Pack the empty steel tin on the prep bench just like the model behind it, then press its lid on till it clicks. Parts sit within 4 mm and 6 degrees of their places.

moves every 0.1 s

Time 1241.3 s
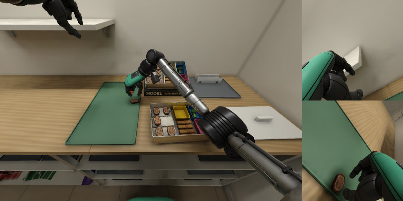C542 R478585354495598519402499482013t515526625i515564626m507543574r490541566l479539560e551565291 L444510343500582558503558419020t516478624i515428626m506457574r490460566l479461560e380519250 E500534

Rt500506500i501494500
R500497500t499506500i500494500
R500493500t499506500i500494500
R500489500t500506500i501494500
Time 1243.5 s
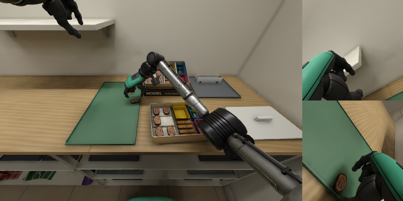C542 R477588354494598519402498482041t515508624i515585625m507544575r490541566l479539560e551566290 L444510343500582558503558419020t516478624i515428626m506457574r490460566l479461560e380519250 E500534

R500523500
R500519499
R500513500
R500507500
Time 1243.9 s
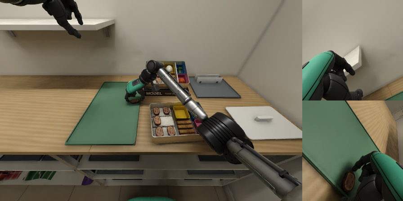C542 R477596354494598519402498482041t515508624i515585625m507544575r490541566l479539560e551569289 L444510343500582558503558419020t516478624i515428626m506457574r490460566l479461560e380519250 E500534

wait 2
Rt500504500i500497500
Rt500506500i500495500
Ri500495500
Rt500504500i500495500
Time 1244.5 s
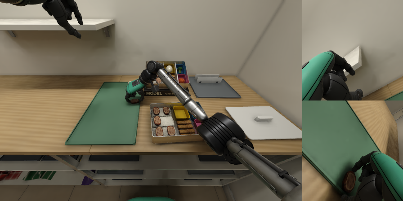C542 R477596354494598519402498482035t515513624i515581625m507544575r490541566l479539560e551569288 L444510343500582558503558419020t516478624i515428626m506457574r490460566l479461560e380519250 E500534

Rt500503500i500495500
Rt500503500i500495500
Rt500504500i501500500
Rt500501500i500498500m500500499r500500499
Rm500500498r500500498l500500499
Ri500497500l500500498
Rm500500498r500500498
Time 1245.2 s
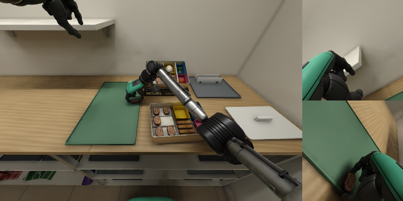C542 R477596354494598519402498482032t515515624i515579625m507544573r490540565l478539558e551569288 L444510343500582558503558419020t516478624i515428626m506457574r490460566l479461560e380519250 E500534

Rt500501500
Rl501500499
R500499500
R500494500
R500487500
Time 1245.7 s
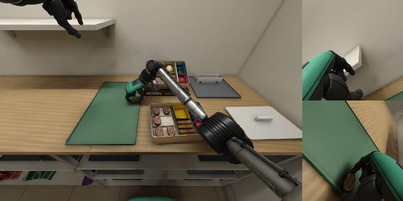C542 R477594354494598519402498482031t515515624i515578625m507544572r490540564l479539557e551569289 L444510343500582558503558419020t516478624i515428626m506457574r490460566l479461560e380519250 E500534

R500479500t500502500i500497500
R500474499500500499500
R500480499t500502500i500498500
Rt500500501i500499500m500500503r500500502l500500502
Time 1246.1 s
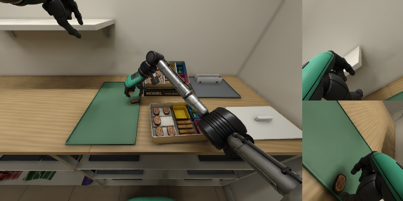C542 R477586354495598519402499482028t515517624i515576625m507544572r490540564l479539557e550565290 L444510343500581558503558419020t516478624i515428626m506457574r490460566l479461560e380519250 E500534

Rt500504500i500495500
Rt500505500i500495500r500500502
Rt500506500i500495500
Rt500505500i500495500
